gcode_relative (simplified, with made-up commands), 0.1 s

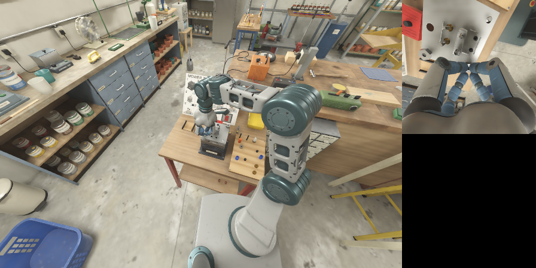R 447 226 193, 0 0 -100, -84 54 0, 11, tips 0 -15 155, 14 0 155, 0 15 155, -15 0 155. Base. Camera 13 175 749, 60 10 -80, 16 -99 0

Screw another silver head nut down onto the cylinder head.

G91 G1 X-0.1 Y0.0 Z-3.9 A0.0 B0.0 C-1.0 S7.1
M100 (thumb) 0.0 2.2 -1.8
M100 (index) -4.5 0.0 -3.0
M100 (middle) 0.0 -4.9 -3.0
M100 (ring) 4.4 0.0 -3.0
